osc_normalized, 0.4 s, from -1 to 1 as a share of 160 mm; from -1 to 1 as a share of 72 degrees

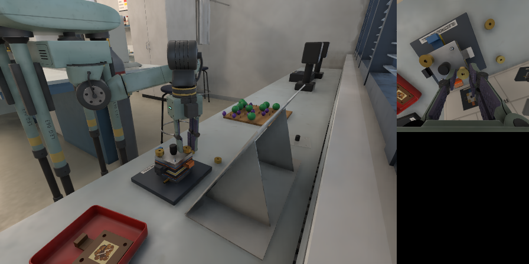R 634 26 112, -1 0 -100, 43 90 0, 28. Base. Camera 953 -372 386, -52 75 -42, 82 57 -1

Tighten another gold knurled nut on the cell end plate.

[0.005, -0.001, -0.001, -0.003, -0.004, 0.665, 0.34, 0.000, 0.000, 0.000]
